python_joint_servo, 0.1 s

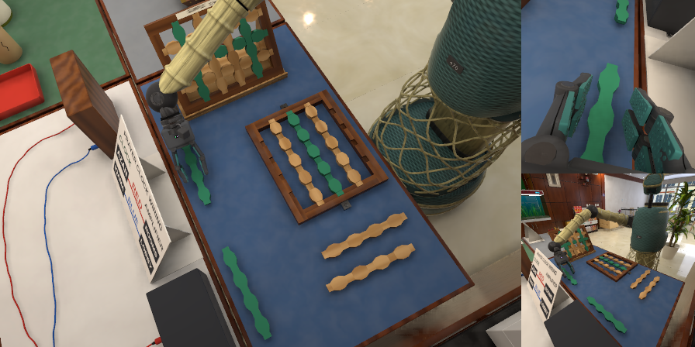R joints 111 16 22 55 28 -61 75, 1005 -123 54, 8 76 -64, 99 -10 0, 50. Torso joints 473. Camera 978 395 1036, -13 -39 -91, -88 47 -7
arm.servo_j([1.933, 0.276, 0.385, 0.958, 0.481, -1.065, 1.310])
arm.gripper.move(0.050)
torso.move(0.473)

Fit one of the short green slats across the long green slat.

arm.servo_j([1.914, 0.276, 0.389, 0.954, 0.483, -1.055, 1.297])
